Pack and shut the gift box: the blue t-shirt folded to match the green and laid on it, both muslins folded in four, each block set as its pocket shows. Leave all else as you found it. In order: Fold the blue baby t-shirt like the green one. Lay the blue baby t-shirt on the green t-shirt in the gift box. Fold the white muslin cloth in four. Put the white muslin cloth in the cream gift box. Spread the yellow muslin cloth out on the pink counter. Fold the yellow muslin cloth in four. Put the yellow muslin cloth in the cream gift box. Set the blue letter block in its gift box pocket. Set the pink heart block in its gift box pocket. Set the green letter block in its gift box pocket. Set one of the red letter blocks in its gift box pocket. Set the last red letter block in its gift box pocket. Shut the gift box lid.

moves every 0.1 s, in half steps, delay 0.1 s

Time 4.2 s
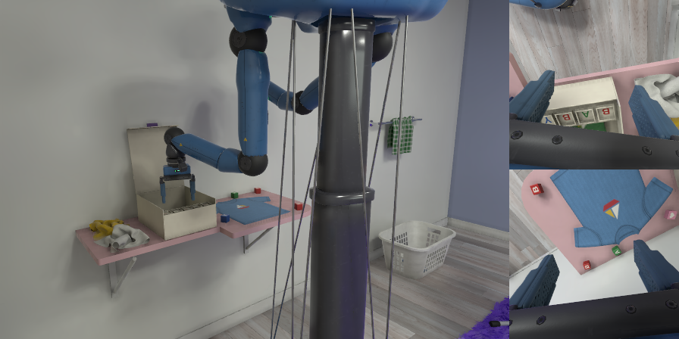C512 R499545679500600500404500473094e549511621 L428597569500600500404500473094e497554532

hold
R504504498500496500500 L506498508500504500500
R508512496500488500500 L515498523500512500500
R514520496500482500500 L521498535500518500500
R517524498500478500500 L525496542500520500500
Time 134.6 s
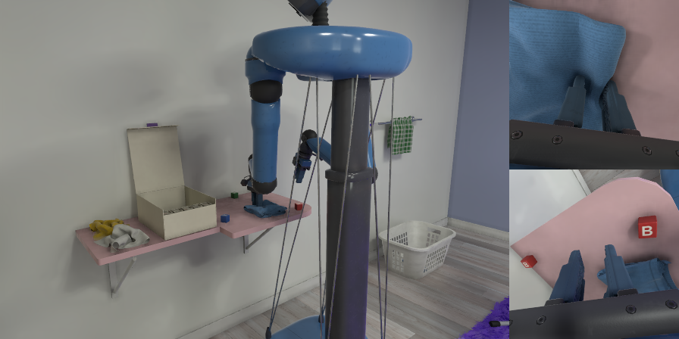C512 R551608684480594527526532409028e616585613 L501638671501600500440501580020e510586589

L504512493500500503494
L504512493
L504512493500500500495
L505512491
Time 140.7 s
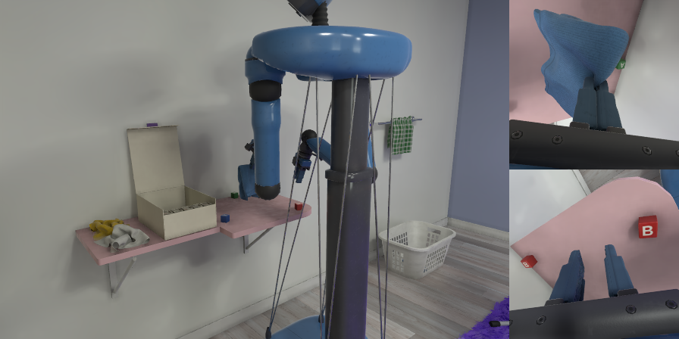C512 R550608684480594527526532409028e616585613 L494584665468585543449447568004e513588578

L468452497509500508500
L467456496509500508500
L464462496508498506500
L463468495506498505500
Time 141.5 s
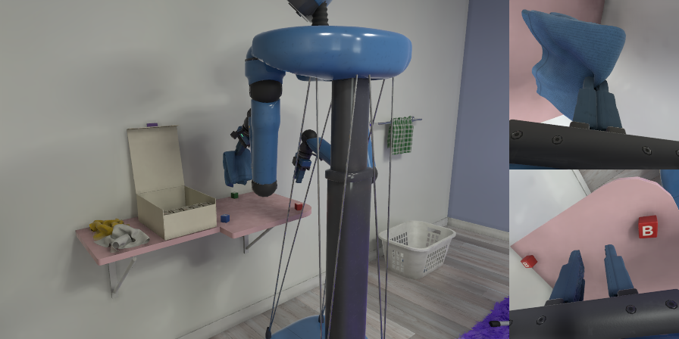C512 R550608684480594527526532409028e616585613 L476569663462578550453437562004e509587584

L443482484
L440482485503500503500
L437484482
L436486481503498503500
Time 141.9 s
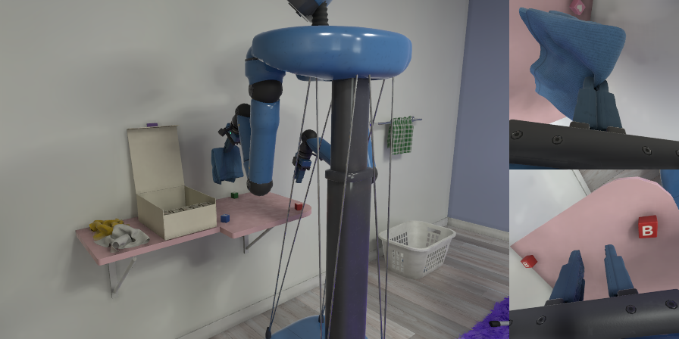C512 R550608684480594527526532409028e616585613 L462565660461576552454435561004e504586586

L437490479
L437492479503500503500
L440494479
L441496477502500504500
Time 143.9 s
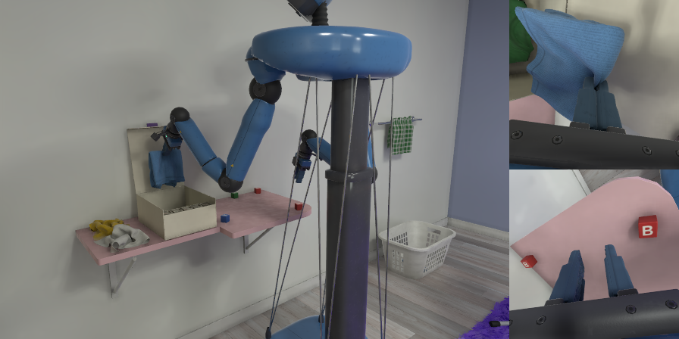C512 R550608684480594527526532409028e616585613 L401564638458571556457430557004e477581581

hold
L501500498
hold
hold
hold
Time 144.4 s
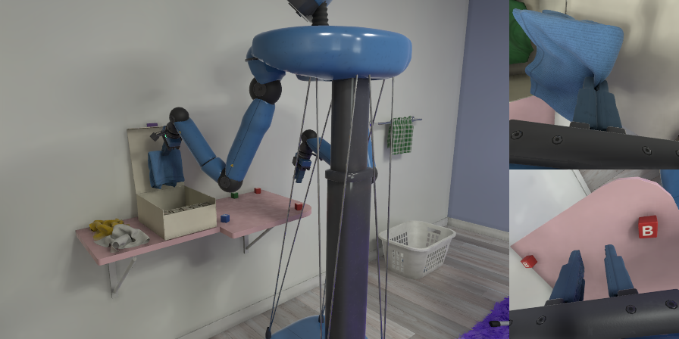C512 R550608684480594527526532409028e616585613 L401564638458571556457430557004e477581581

L503500497
hold
hold
hold
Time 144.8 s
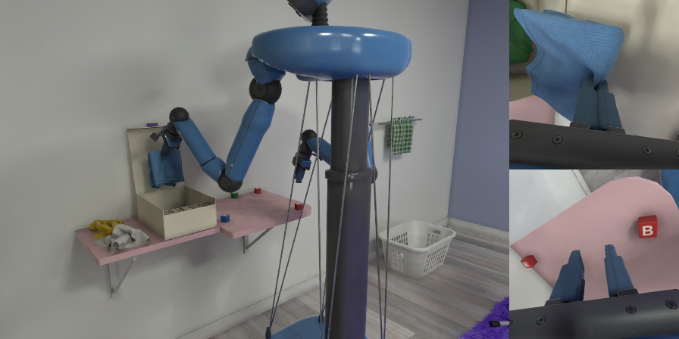C512 R550608684480594527526532409028e616585613 L401564638458571556457430557004e477581581

hold
hold
hold
L500510500502500501500
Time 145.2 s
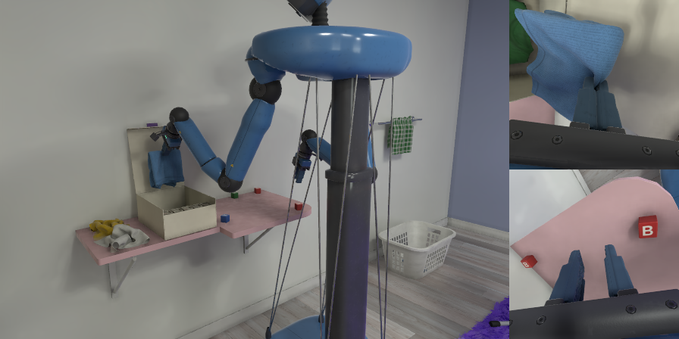C512 R550608684480594527526532409028e616585613 L401564638458571556457430557004e477581581

L496520505
L495528506503500503500
L494532508
L494536511503500503500
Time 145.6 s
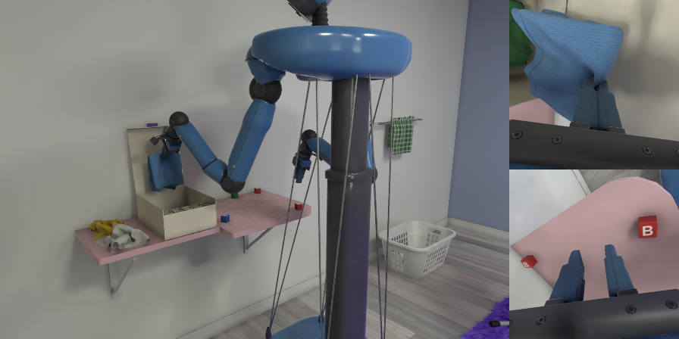C512 R550608684480594527526532409028e616585613 L399570640457570557458428556004e481582580

L494538511503500503500
L492538509503500503500
L492538509503498503500
L492538509503498503500
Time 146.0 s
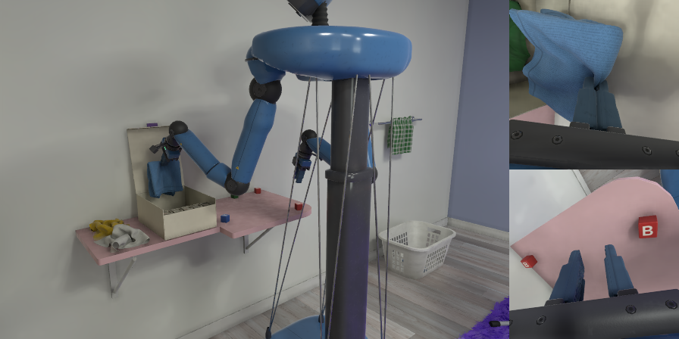C512 R550608684480594527526532409028e616585613 L397578643456568558459427554004e485584578

L494536508503500503500
L496536505503500503500
L496536505503500503500
L496536505503500503500
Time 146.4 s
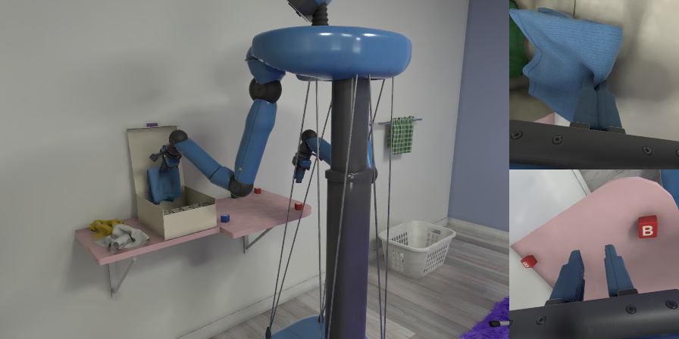C512 R550608684480594527526532409028e616585613 L396586645455567559460425553004e488585577

L496536505503500503500
L497536503503500503500
L497532503
L499530502
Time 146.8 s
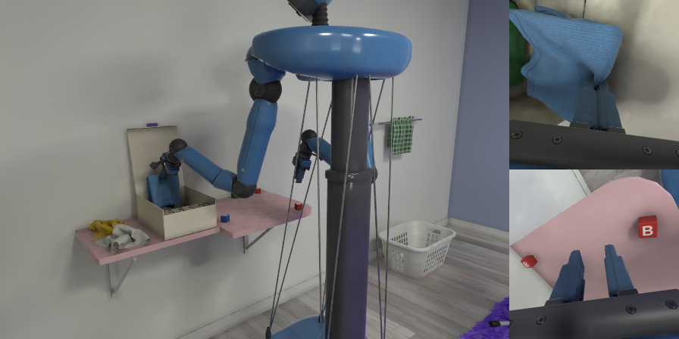C512 R550608684480594527526532409028e616585613 L395594647454565561461424552004e491586576

L500528500502500501500
L503522497
L504518495
L504514495
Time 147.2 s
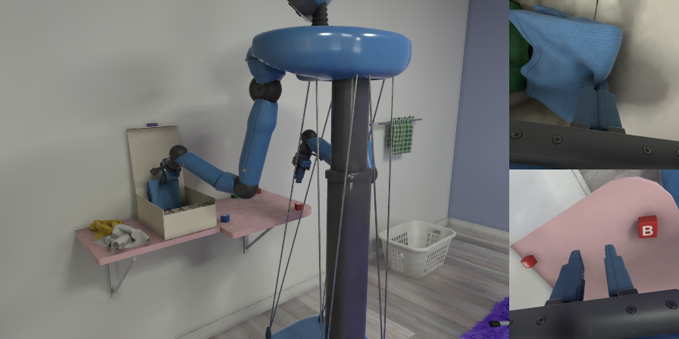C512 R550608684480594527526532409028e616585613 L395599647454565561461424552004e492586575

L505514494
L506514489
L507514488
L507512488
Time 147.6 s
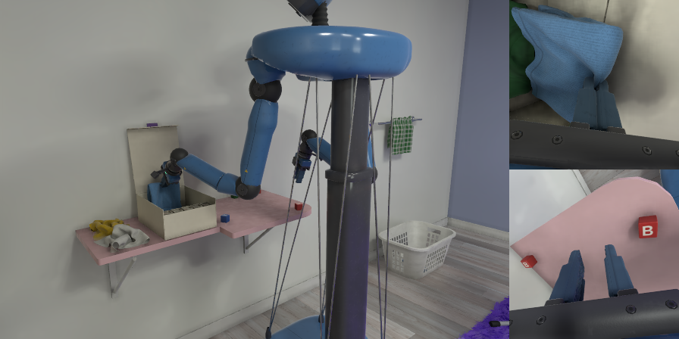C512 R550608684480594527526532409028e616585613 L396602645454565561461424552004e494587574

L509510486500500500500
L514510483498500499500
L516512480
L515512479497500497500
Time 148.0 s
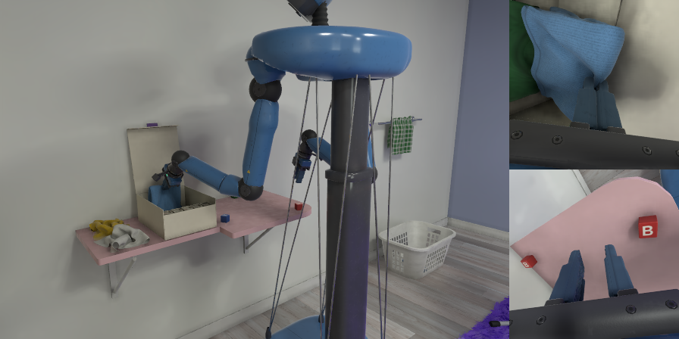C512 R550608684480594527526532409028e616585613 L398604642454565560461424552004e497588573

L515512479497500497500
L518514478497500497500
L518516478495500496500
L515518479495500496500
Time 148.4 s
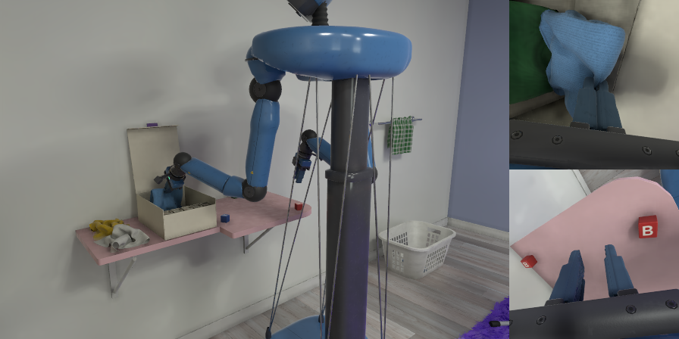C512 R550608684480594527526532409028e616585613 L401607638456568558459427555004e500588571

L515520479494500495500
L516520477494500495500
L516518477494500495500
L515518479492500494500
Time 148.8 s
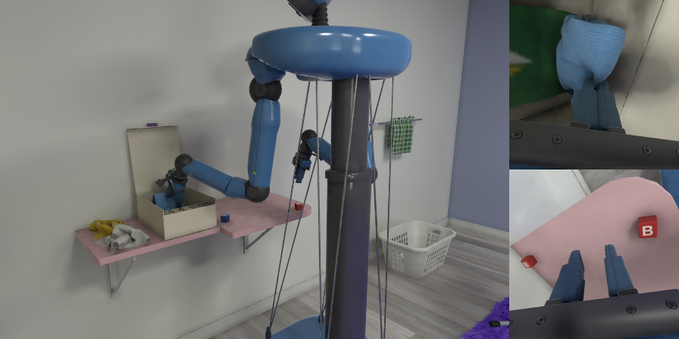C512 R550608684480594527526532409028e616585613 L404611634459573555456431558004e503589570

L515518479492500494500
L516518477492500494500
L516520477491500492500
L515518479489500494500
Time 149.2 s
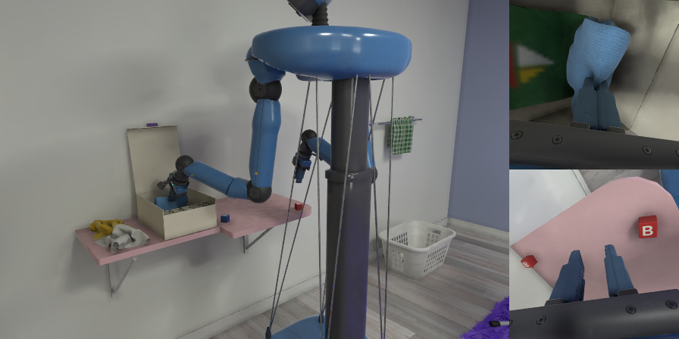C512 R550608684480594527526532409028e616585613 L408615629463578550453438562004e504589569

L515518481489500494500
L515518481491500492500
L514516480489500491500
L512516482489500491500
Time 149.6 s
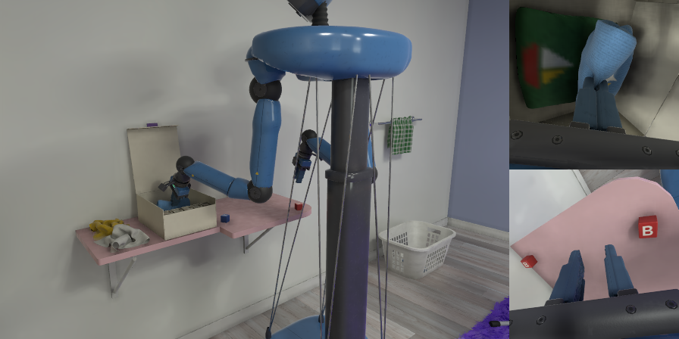C512 R550608684480594527526532409028e616585613 L411619626467584544450445567004e505589569

L511516483489500491500
L511516483489500491500
L514514483489500491500
L514514483488500490500
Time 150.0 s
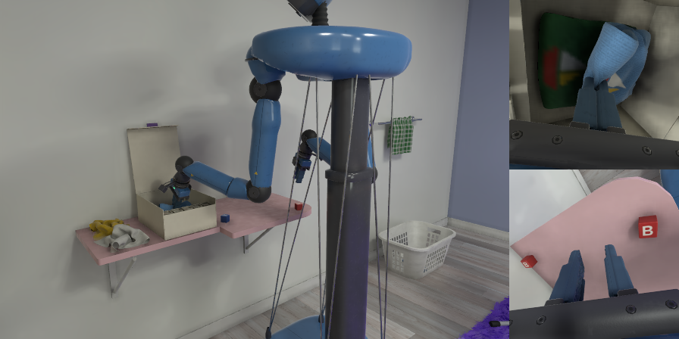C512 R550608684480594527526532409028e616585613 L413622622472589537446454571004e504589569

L513514485488500490500
L510514485488500493500
L510514488489500494500
L509510489491500492500
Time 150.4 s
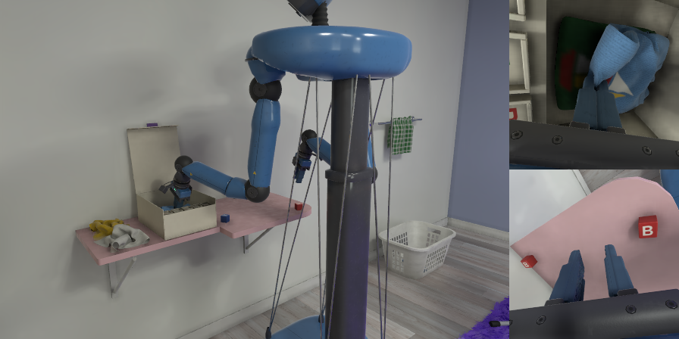C512 R550608684480594527526532409028e616585613 L415625620478593529444464574004e502588570

L508508491492500494500
hold
hold
hold
L501504496497500497500
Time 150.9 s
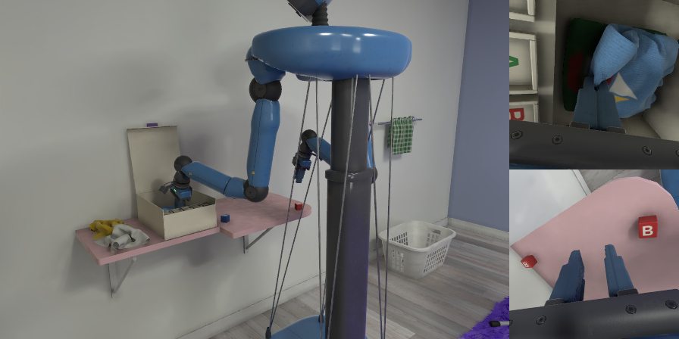C512 R550608684480594527526532409028e616585613 L416626619480595525443468576004e501588571

L502508494494500495500
L504512495492500494500
L504512495492500494500
L504512495491500492500
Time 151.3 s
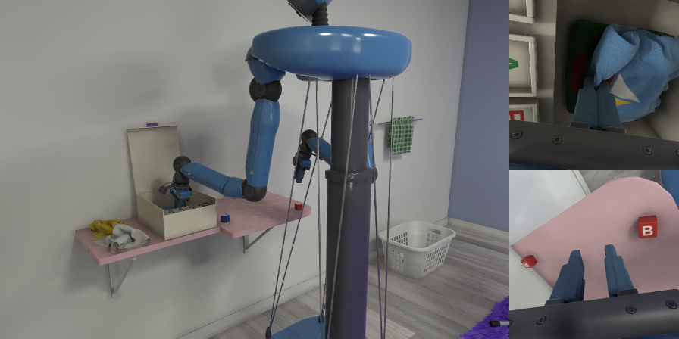C512 R550608684480594527526532409028e616585613 L416628618484597521442474577004e499588572

L504510495491500492500
L504508495491500492500
L504508495492500494510
L503504497494500495504
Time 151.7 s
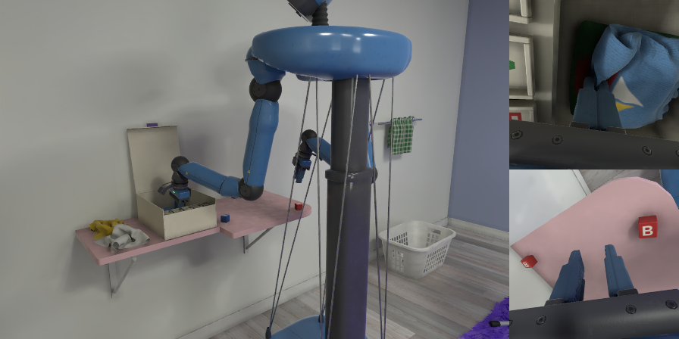C512 R550608684480594527526532409028e616585613 L416629618489598514441482579004e496587573

L503502497494500495508
L503502497494500495500
L503502497494500495511
L501502498495500496500
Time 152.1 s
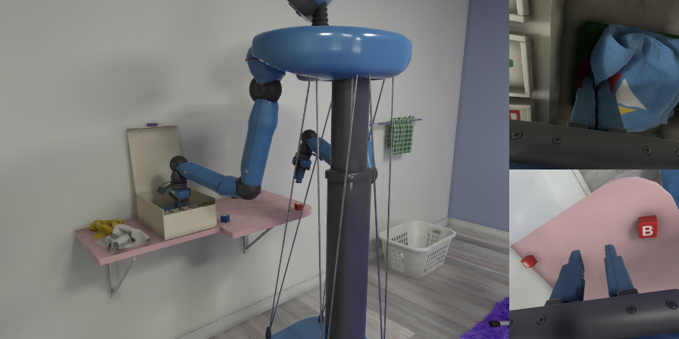C512 R550608684480594527526532409028e616585613 L417630618493599510440488579010e494587575

L501500498495500496514
hold
L501500496498500499500
L501502496
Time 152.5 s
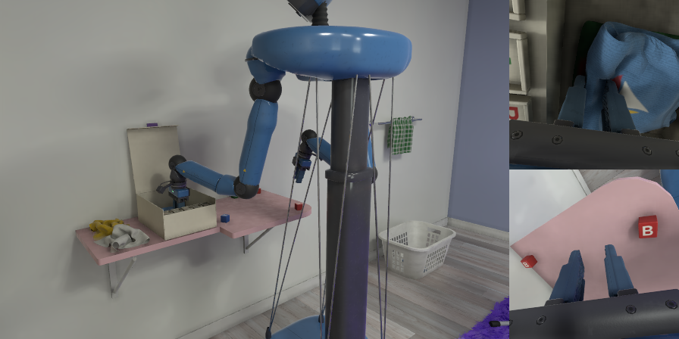C512 R550608684480594527526532409028e616585613 L417629618495600507440491579024e492586576

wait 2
L501500498
L501498498
L503494497500500500503
L503486497
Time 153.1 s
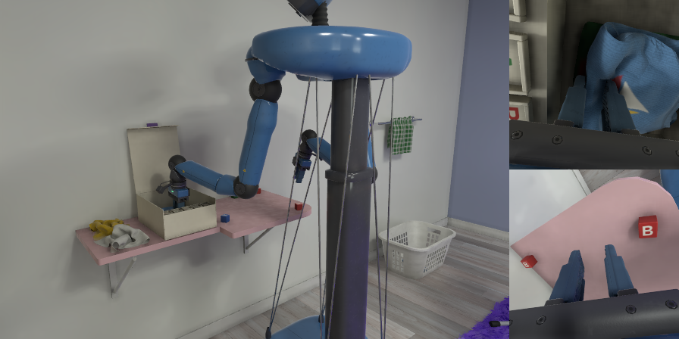C512 R550608684480594527526532409028e616585613 L416629618495600507440491580024e492586576

L501480498502500501500
L501474498503500503500
L503472497
L503470497503500503500
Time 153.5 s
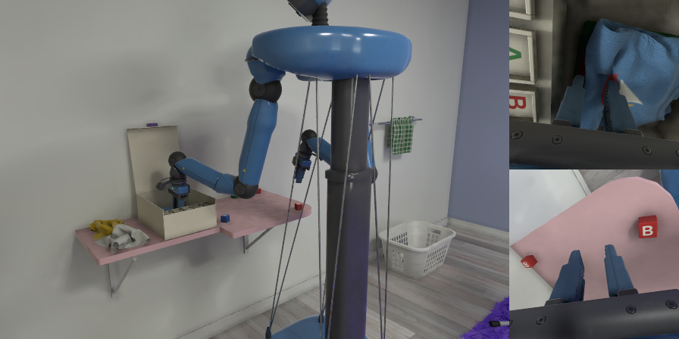C512 R550608684480594527526532409028e616585613 L417624617494599508440490579027e492586576

L503468497503500503503
L503468497503500503500
L503466497503500503500
L502464494505500504500
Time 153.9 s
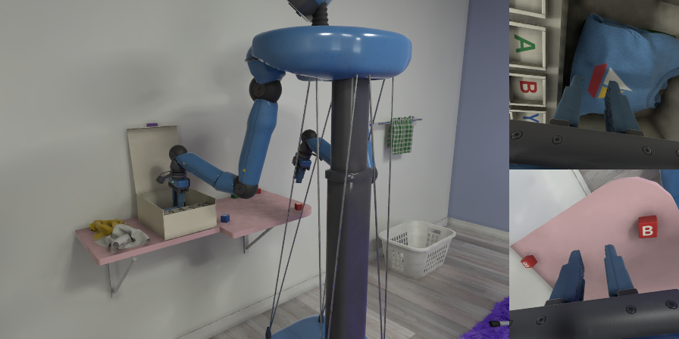C512 R550608684480594527526532409028e616585613 L417617617492599510440487579030e491586576

L500462490509498505500
L500460487512496507500
L500460484512496507500
L499464486511496506500
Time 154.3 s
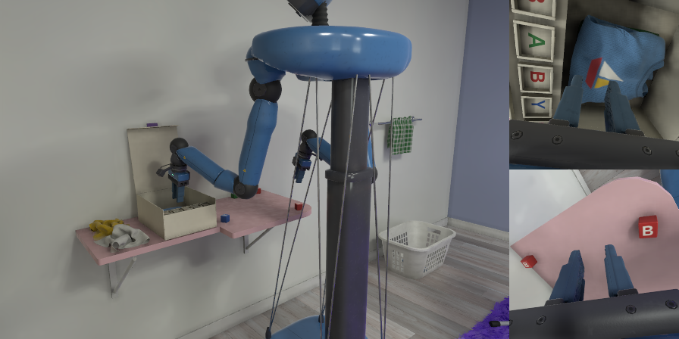C512 R550608684480594527526532409028e616585613 L417608616487598517440479577030e492587574

L499472489509498505500
L501486493505498504500
hold
hold
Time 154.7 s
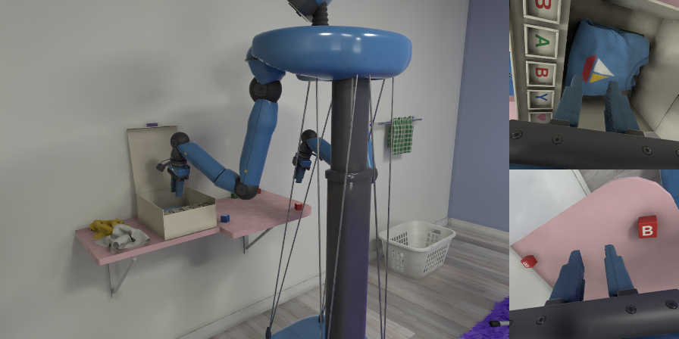C512 R550608684480594527526532409028e616585613 L416603614483596522439473574030e493587573

L500500497
R501494498e478500521 L500492497e484488510
R501480498e478486521 L503480497e484474510
R501468496e478472521 L503468497e484460510
